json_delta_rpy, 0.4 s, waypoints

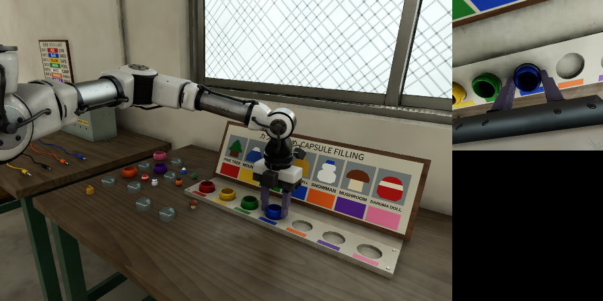R 736 -224 31, 0 -1 -100, 1 -100 1, 45. Base. Camera 137 -526 416, 75 58 -33, 62 -79 2

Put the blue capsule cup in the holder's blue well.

{"arm": {"position": {"x": -0.1, "y": 0.0, "z": -1.4}, "rotation": {"roll": 0.7, "pitch": -0.2, "yaw": 0.3}, "grip": 0.56}, "base": {"forward": -1.1, "left": 0.6, "turn_left": 0.0}}
